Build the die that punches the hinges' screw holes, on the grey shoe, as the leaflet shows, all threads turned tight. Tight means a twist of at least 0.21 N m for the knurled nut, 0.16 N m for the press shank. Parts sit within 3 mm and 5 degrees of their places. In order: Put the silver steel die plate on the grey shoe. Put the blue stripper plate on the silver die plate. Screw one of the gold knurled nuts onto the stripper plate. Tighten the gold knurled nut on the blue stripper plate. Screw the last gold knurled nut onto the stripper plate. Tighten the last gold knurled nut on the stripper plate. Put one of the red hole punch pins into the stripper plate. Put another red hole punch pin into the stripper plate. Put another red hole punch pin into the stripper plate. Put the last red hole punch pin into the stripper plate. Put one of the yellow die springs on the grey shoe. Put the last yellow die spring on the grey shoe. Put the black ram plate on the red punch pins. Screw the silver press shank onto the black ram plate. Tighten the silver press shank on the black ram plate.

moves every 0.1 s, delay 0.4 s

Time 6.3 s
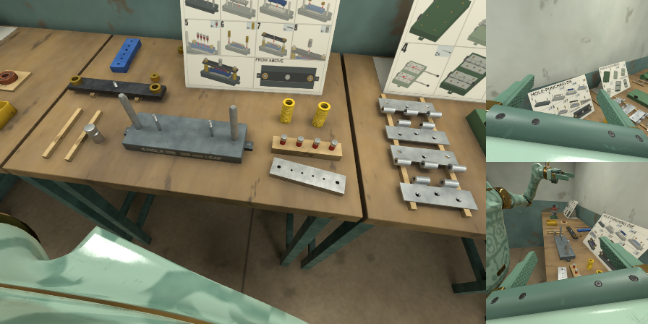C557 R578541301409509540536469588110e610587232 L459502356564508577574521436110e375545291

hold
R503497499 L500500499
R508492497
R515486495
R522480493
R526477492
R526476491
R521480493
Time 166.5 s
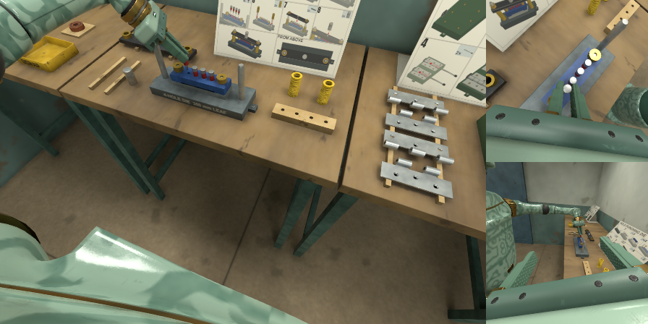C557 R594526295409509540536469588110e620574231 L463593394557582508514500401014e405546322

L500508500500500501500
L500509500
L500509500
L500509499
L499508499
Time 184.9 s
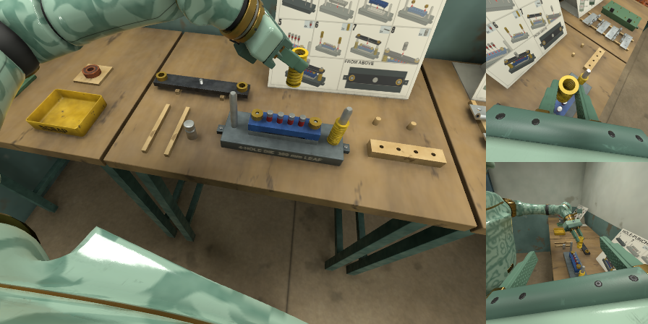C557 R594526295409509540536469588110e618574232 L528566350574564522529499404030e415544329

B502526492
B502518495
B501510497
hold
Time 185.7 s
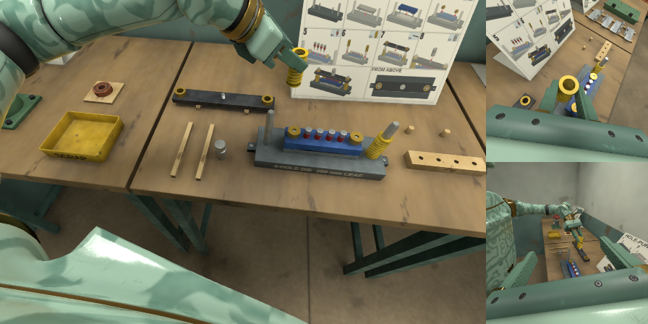C557 R594526295409509540536469588110e620574231 L528566350574564521528499404030e417544327

hold
hold
L493502492500501500500
L485505485500503500500
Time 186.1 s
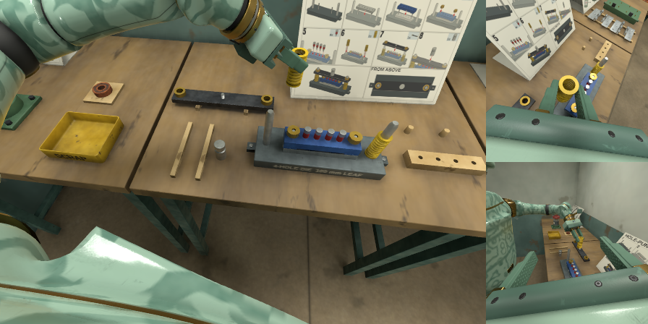C557 R594526295409509540536469588110e620574231 L528566350574564522529499404030e417544328

L477507477500504500500
L474510473500505500500
L481513480
L491514490499502500500
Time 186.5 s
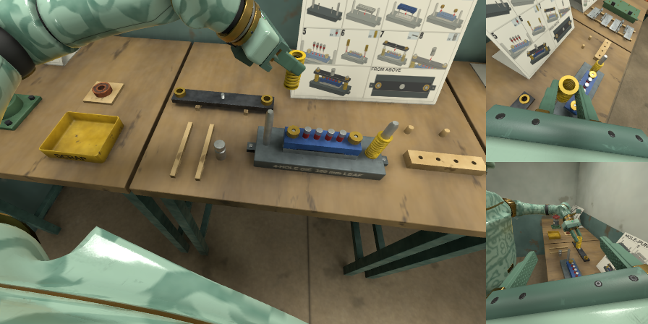C557 R594526295409509540536469588110e620574231 L525567347574564520527500404030e413545326

L497509496
hold
hold
hold
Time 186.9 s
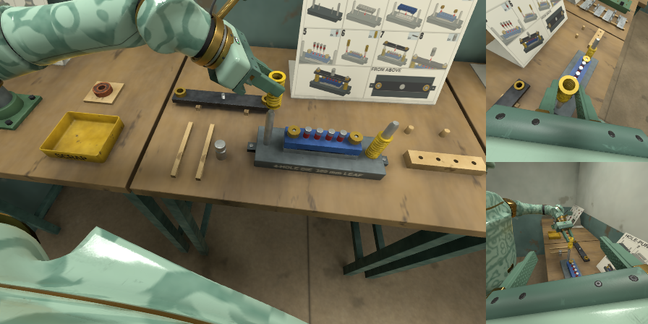C557 R594526295409509540536469588110e620574232 L517573339575563517522499402030e404547321

L500503500501500500500
L500507500
L499509499
L499509500
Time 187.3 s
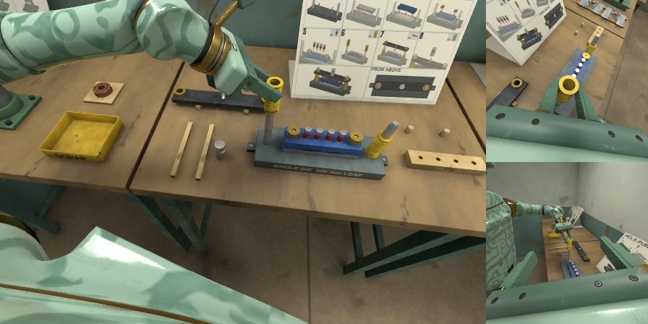C557 R594526295409509540536469588110e620574232 L516573339575564516522499402030e404547321

L500509500
L500508499
L500504499
hold
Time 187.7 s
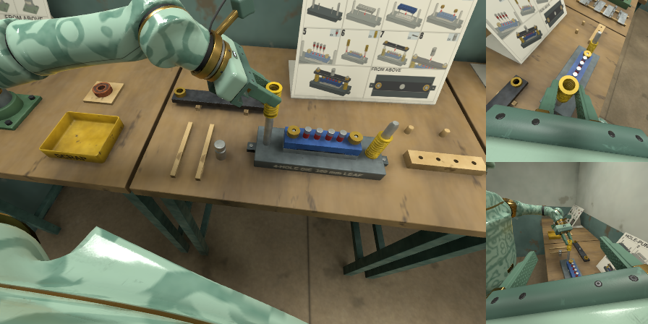C557 R594526295409509540536469588110e620574232 L516577339575564517522500402030e403549320

hold
L499507500
L499515500
L499521500
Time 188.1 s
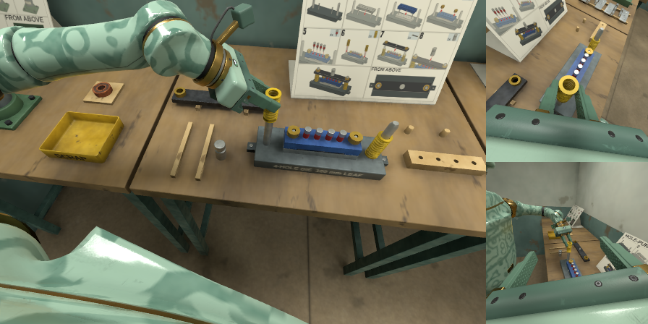C557 R594526295409509540536469588110e620574232 L516580339575564517522500402030e403550320

L500523499
L500525499
L499525500
L499522499e501507498
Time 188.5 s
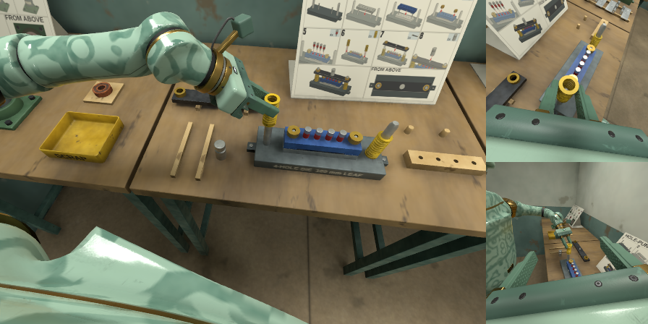C557 R594526295409509540536469588110e620574232 L516586339575564517522500402030e403553319

L500519499e502505499
L500515500
L499511499
L499505499
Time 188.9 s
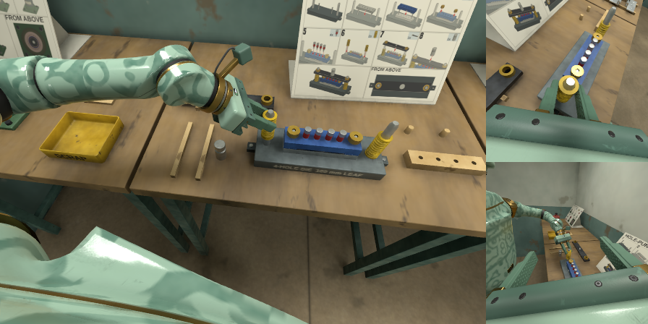C557 R594526295409509540536469588110e620574231 L516597339575564517522500402030e403557318

hold
hold
L500500500500500501513
hold
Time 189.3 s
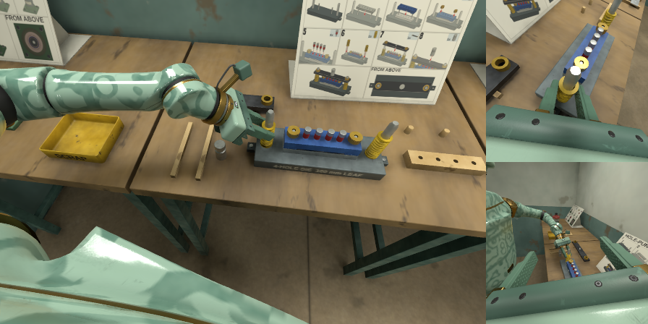C557 R594526295409509540536469588110e620574231 L516602339575563517522500402030e403559318

hold
hold
hold
hold
L500490500
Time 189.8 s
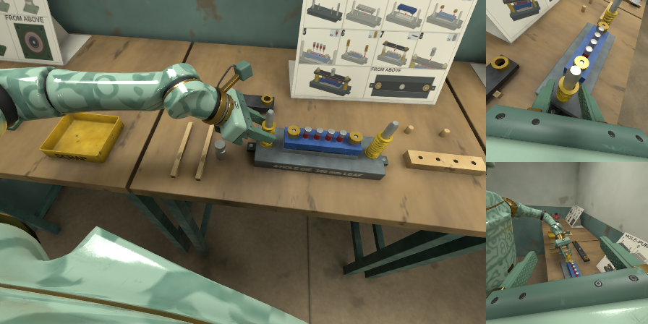C557 R594526295409509540536469588110e620574232 L516602339575564517522500402043e404559318

L500480500
L499473499
L500468499
L500466500
L498468503
L491480513500503501500
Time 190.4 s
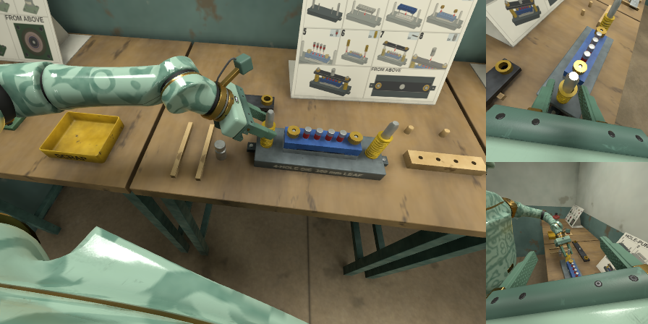C557 R594526295409509540536469588110e620574232 L516596339575564517522500402043e403556319

L484494523500506501500
L479508530499507501500
L475519534499508502533
L474525536500509502500
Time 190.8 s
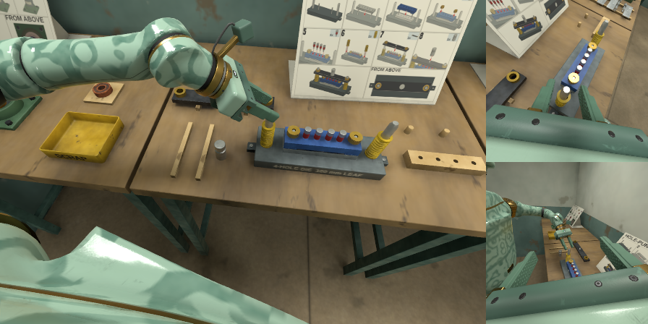C557 R594526295409509540536469588110e620574232 L515583341575564516521500402043e402550320

L475525536500510502500
L475525535500510503500
L475525535501510503500
L476524534501509502500
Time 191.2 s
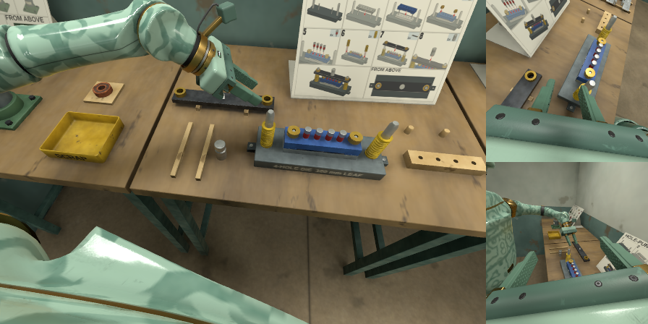C557 R594526295409509540536469588110e620574232 L507586353575566509512500401043e400550318

L477522532501507502500
L482517525501505502500
L488511517501503501500
L493505509
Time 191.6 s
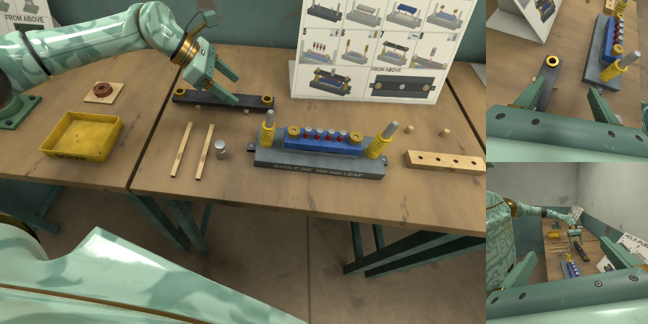C557 R594526295409509540536469588110e620574231 L494599371572569496495500400076e406554321

hold
L500499500500500501500
hold
L500500499
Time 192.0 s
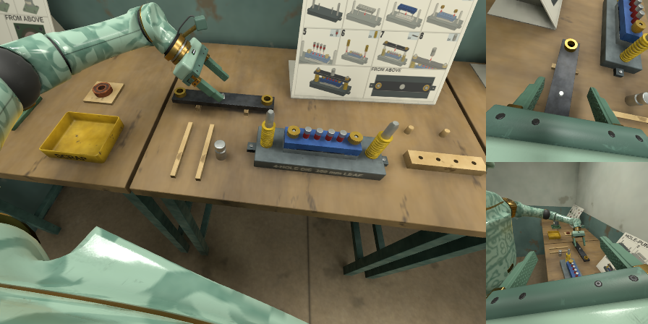C557 R594526295409509540536469588110e620574231 L487606380571570492488500401076e411556323

L499501499
L500507499
L501514499
L501517500
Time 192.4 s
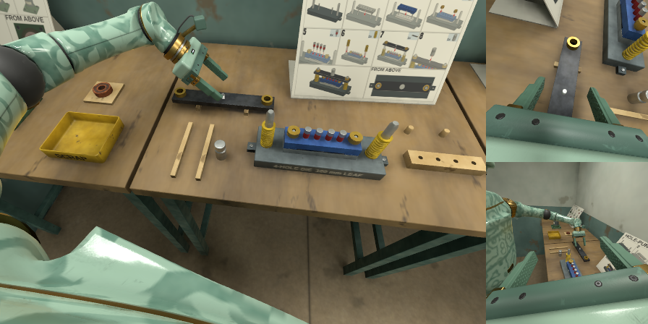C557 R594526295409509540536469588110e620574231 L487606381570571492488500401076e412555324

L500517500
L499516500
L500513499
L500507499
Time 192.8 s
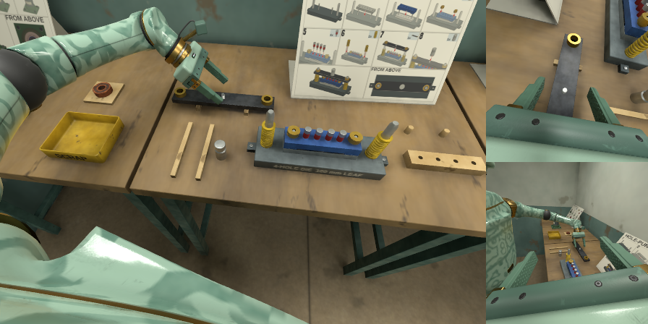C557 R594526295409509540536469588110e620574232 L487611380570571492488500401076e413558323

hold
hold
L500500500501500500460
L500500500501500500460
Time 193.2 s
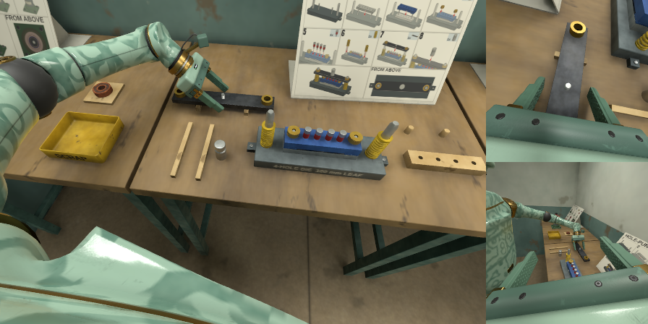C557 R594526295409509540536469588110e620574231 L487617380570571492488500401076e415560323

L500499499500500500476
L500499499
hold
hold
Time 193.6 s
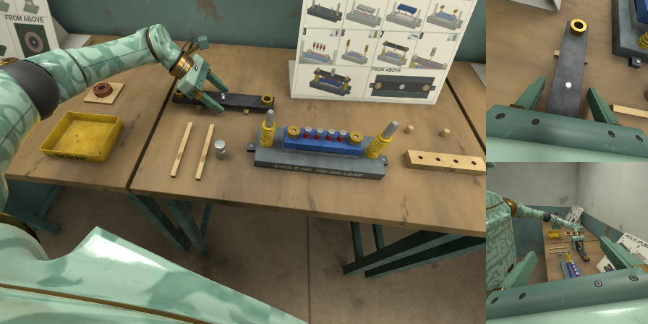C557 R594526295409509540536469588110e620574231 L487618381570571492488501401048e415561323

L500490499
L500481499
L502471499
L504466496
L511465489
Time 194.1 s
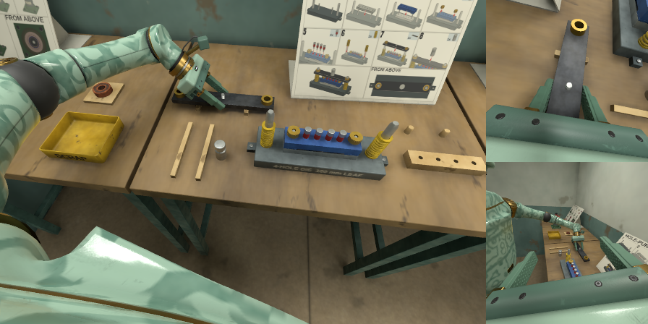C557 R594526295409509540536469588110e620574231 L487617380570571492488500401048e414560323

L520469483
L529474476
L535476471
L537476470e504493504
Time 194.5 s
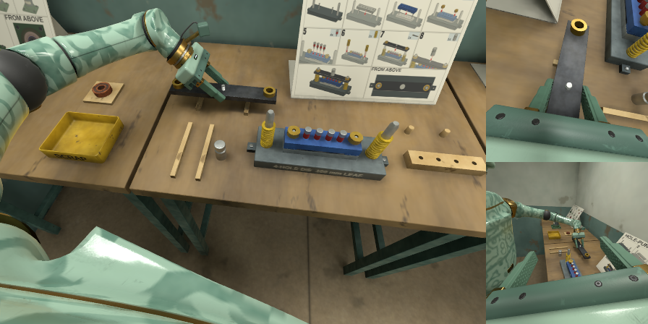C557 R594526295409509540536469588110e620574231 L489608379569572492489500401048e412557323

L537476470e509493506
L536476470e512494507
L537476469e514494507
L537476469e517494508
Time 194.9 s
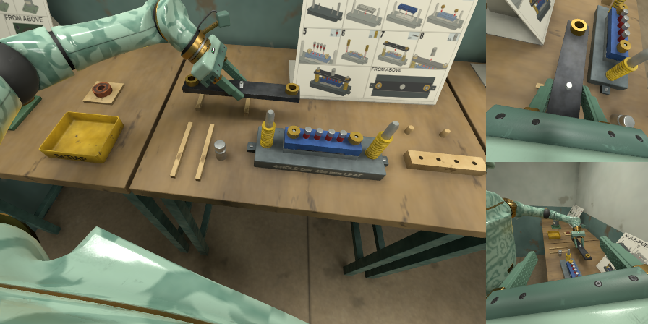C557 R594526295409509540536469588110e620574231 L505597367570571493489500401048e411553324

L536476470e520494509
L536477470e523494509
L536476470e526493508
L535476471e527492507
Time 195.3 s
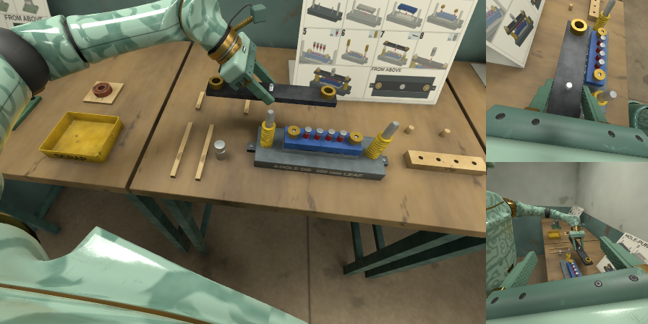C557 R594526295409509540536469588110e620574231 L520590356570571492489500401048e416551326

L532479473e527492506
L525490478500501499500e522497504
L516500485e515502502
L507508493e506507500
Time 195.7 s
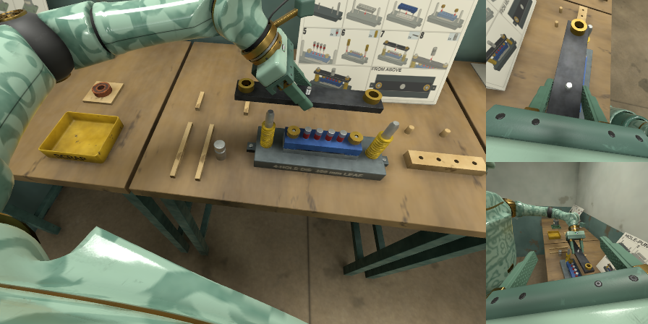C557 R594526295409509540536469588110e620574231 L539580341570571492488500401048e429547331

L500510498e500508499
L498505500e498505499
L498498500e498502499
Le499499500
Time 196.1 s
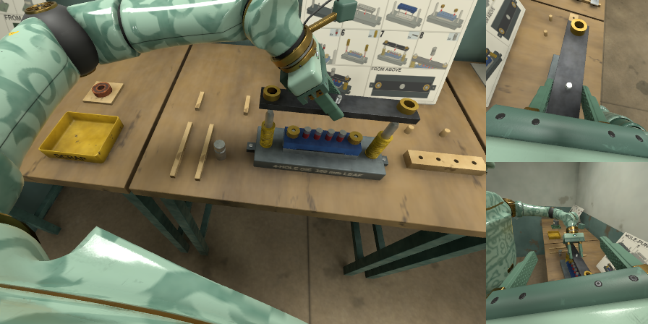C557 R594526295409509540536469588110e620574231 L547580334570571491488500401048e436546332

hold
hold
L498495499500500498500
hold
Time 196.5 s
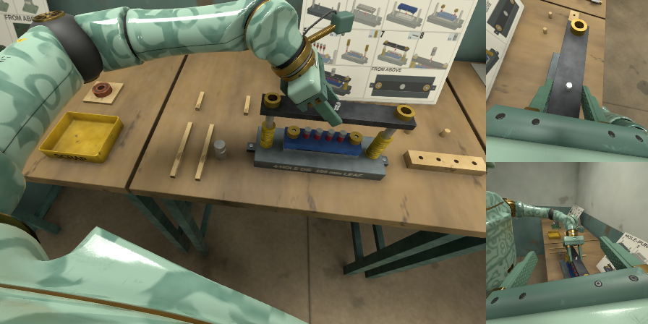C557 R594526295409509540536469588110e620574231 L547584334570571491488500401048e437549332

L498498499
L499501499
L499505499
L499506499500500498500
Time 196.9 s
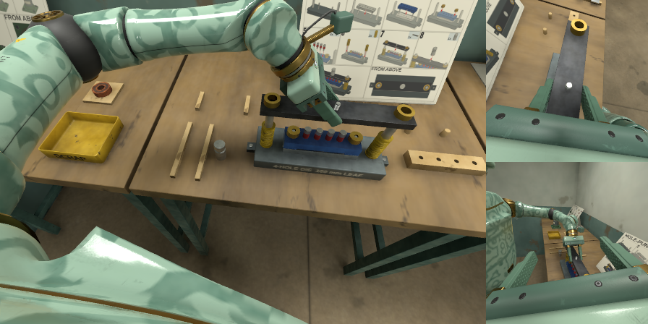C557 R594526295409509540536469588110e620574231 L547583334570570491488500401048e436549331

L498505499
L498505499
L499503499
hold
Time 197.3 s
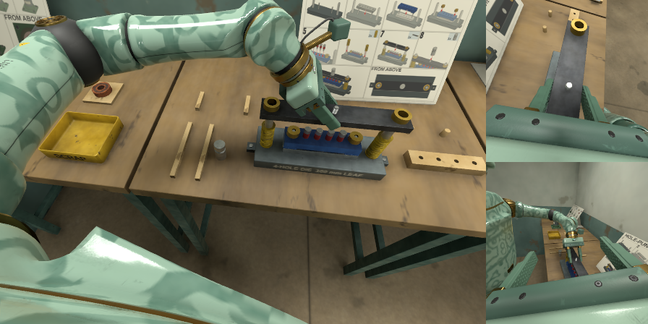C557 R594526295409509540536469588110e620574231 L548587334571570491488500401048e436551331

hold
hold
hold
hold
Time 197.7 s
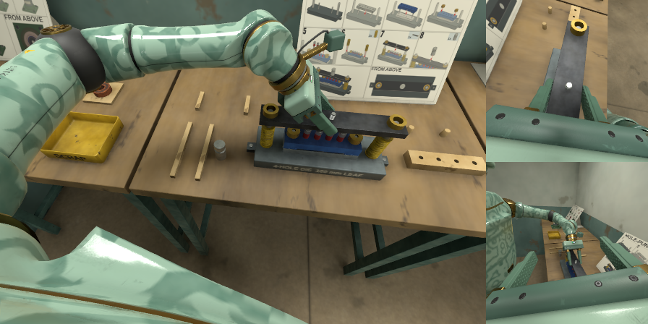C557 R594526295409509540536469588110e620574231 L547590335571570491488500401048e436553331

L498494498
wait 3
L499502499
L499508499
L498509499
L498505499500500498500
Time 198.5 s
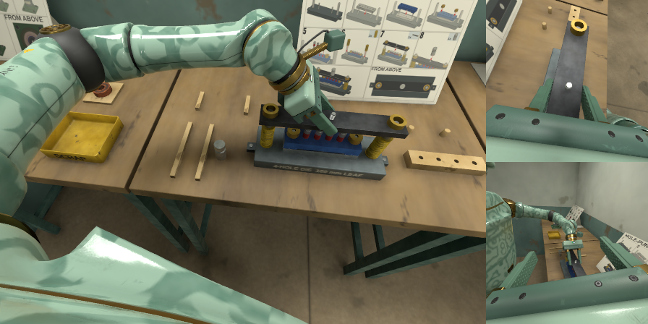C557 R594526295409509540536469588110e620574231 L547590334571570491488500401048e436553331

L499500499
L498497499
hold
hold
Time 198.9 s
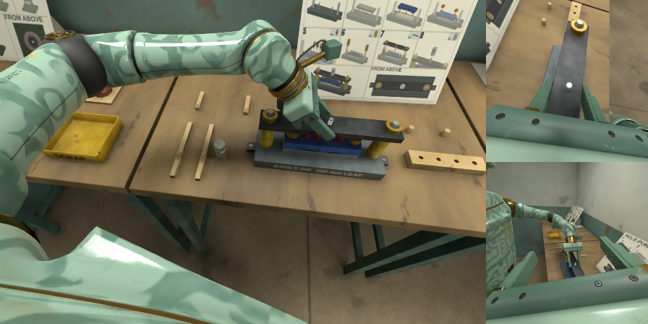C557 R594526295409509540536469588110e620574231 L547595334571570491488500401048e436556330

L500500498500500500514
hold
hold
hold
L499500499
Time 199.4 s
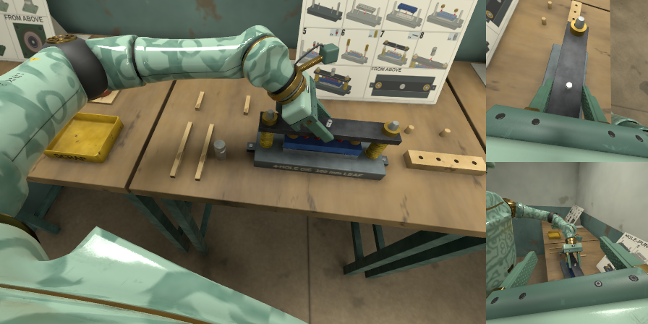C557 R594526295409509540536469588110e620574231 L547596334571569491488500401048e436556330

hold
hold
hold
hold
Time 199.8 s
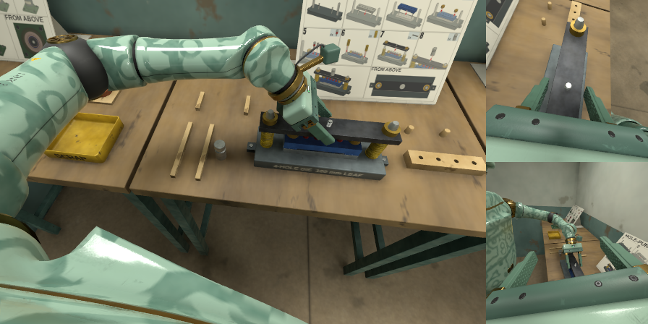C557 R594526295409509540536469588110e620574232 L548595334571569491487500401062e436556330

hold
hold
L500500500
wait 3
L499491499
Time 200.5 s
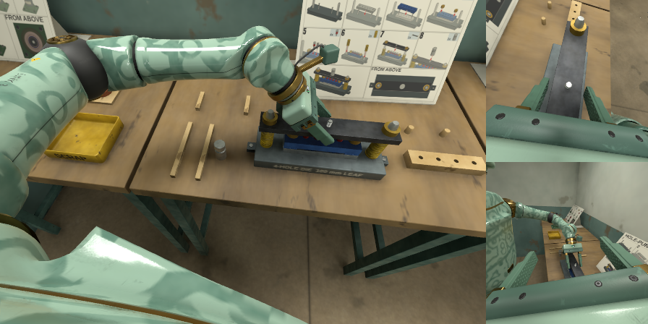C557 R594526295409509540536469588110e620574232 L548596335571569491488500401062e436556330

L496481499500499501500
L487475500500496505500
L477472501501494509500
L467472500501493512500
L459473500500491514500
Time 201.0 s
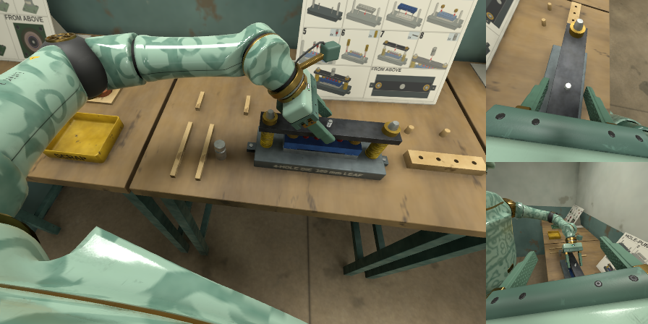C557 R594526295409509540536469588110e620574232 L547592334571570491488500401062e436554331

L455479500500490515500
L454487500499491515488e479470495
L452496500498491515500
L450504499498491515500
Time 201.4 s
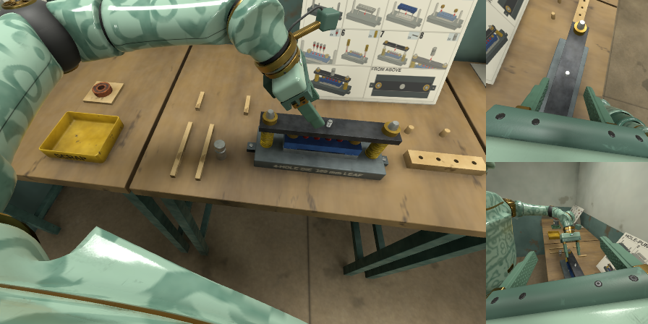C557 R594526295409509540536469588110e620574232 L533580335559581499499500400062e429541331

L453515498498490515500
L458523499497490516500
L463531499496491516500
L468537499496491515500
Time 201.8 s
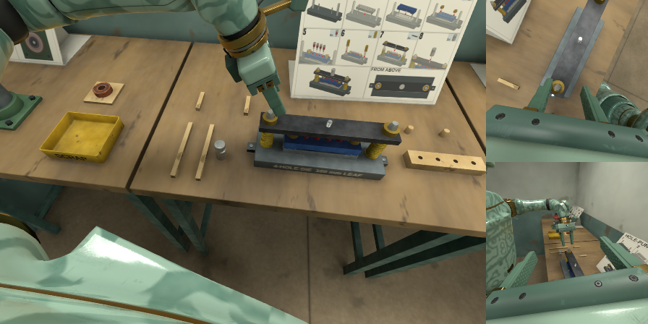C557 R594526295409509540536469588110e620574232 L513578335540592505514499401050e418531329

L472540498496491514500
L476539498496492513500
L482530498497493510500
L488520499498496506500
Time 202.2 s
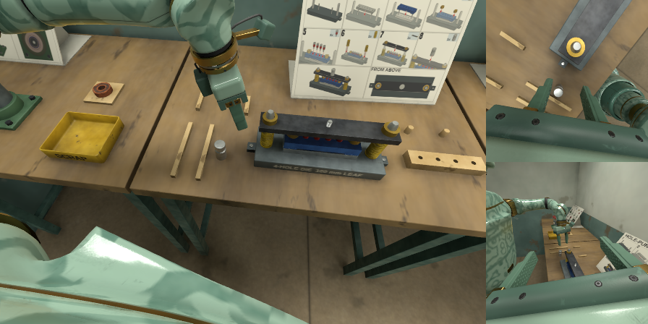C557 R594526295409509540536469588110e620574232 L498589335520598504526499403050e414531327

L494510499499498503500
hold
hold
hold
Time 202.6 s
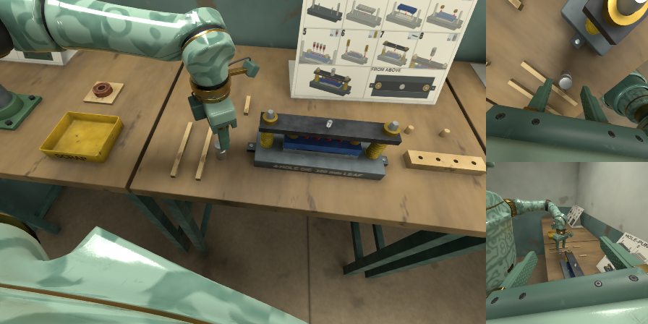C557 R594526295409509540536469588110e620574231 L488604334503600500537499407050e415536328

hold
L501505500
L501512500
L501515500
L500515500
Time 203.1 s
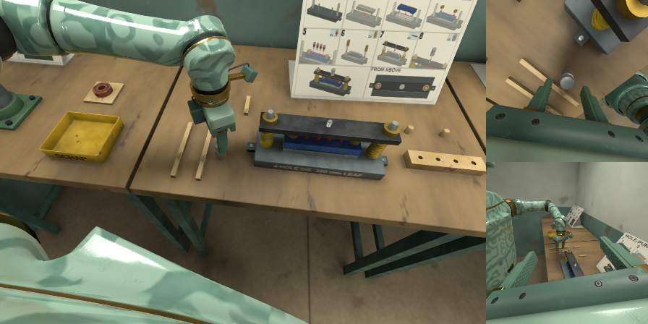C557 R594526295409509540536469588110e620574232 L487606334501600500538499408050e416537328

L500515499
L500515499
L500513500
L500511500
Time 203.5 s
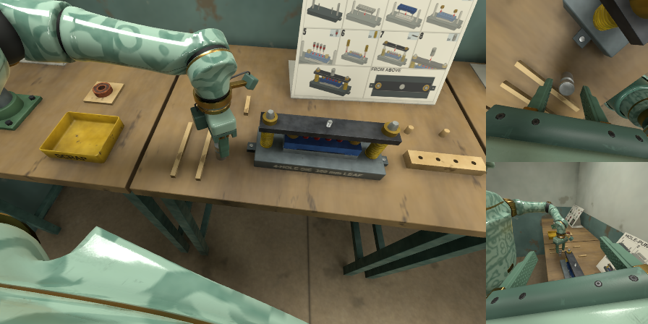C557 R594526295409509540536469588110e620574231 L488612334501600500538499408050e417540328

hold
L499501499
hold
L500500500500500500470
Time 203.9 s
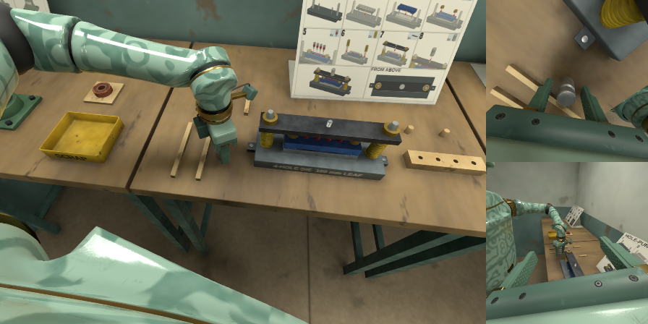C557 R594526295409509540536469588110e620574231 L488618334501600500538499408050e418543328

hold
hold
hold
hold
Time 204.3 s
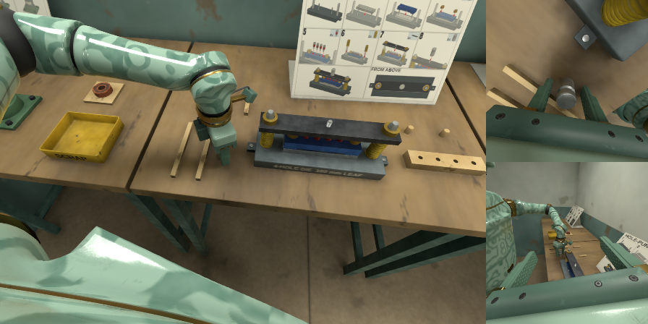C557 R594526295409509540536469588110e620574232 L488619334501600500538500408038e418544328

hold
L500490499
L500480499
L503474500500497500500
L507471500500493500500
L513464500500488500500
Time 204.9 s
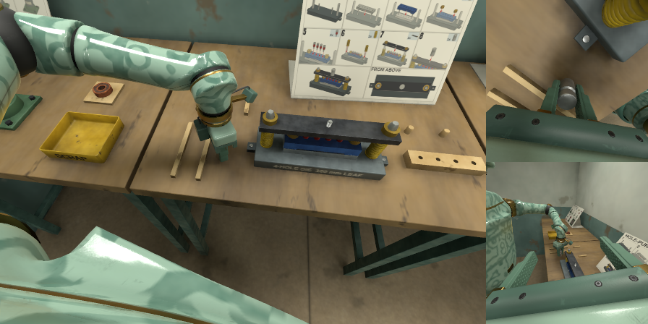C557 R594526295409509540536469588110e620574231 L488617334501600500538499408026e417543328

L518457500500484500500
L521455499500482500500
L522457499500481500500
L525462500500481500500
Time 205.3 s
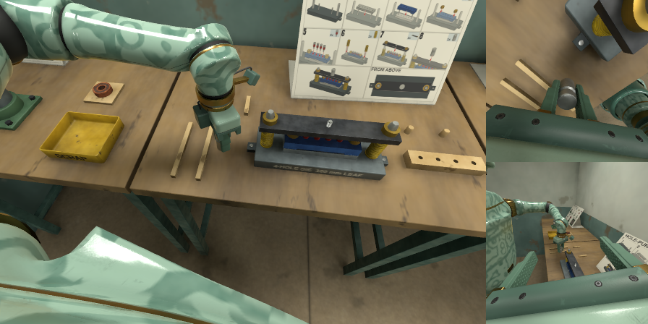C557 R594526295409509540536469588110e620574231 L491604334501600500548499412026e419537329

L529469500500482500500
L536476500500482500500
L542483500500481500500
L545492500500481500500
